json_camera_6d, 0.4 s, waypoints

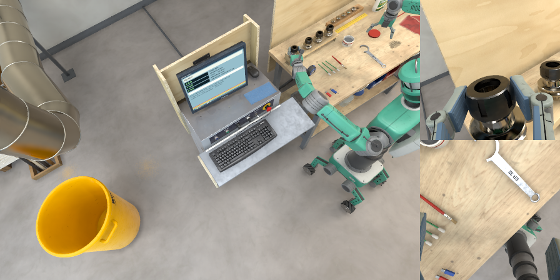R 1055 -659 1517, 14 42 90, 83 43 -34, 116. L 563 -610 1624, 3 -88 48, 99 -4 -13, 47. Base. Camera 1545, -14 -42 -89
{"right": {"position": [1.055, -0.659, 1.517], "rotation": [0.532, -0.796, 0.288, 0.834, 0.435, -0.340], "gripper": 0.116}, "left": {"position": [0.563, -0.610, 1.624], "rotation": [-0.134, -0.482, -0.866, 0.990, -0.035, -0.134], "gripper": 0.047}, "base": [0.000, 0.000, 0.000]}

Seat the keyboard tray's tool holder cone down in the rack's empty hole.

{"right": {"position": [1.057, -0.659, 1.517], "rotation": [0.532, -0.796, 0.288, 0.834, 0.435, -0.339], "gripper": 0.116}, "left": {"position": [0.609, -0.670, 1.657], "rotation": [-0.123, -0.428, -0.896, 0.989, 0.023, -0.146], "gripper": 0.037}, "base": [0.000, 0.000, 0.000]}
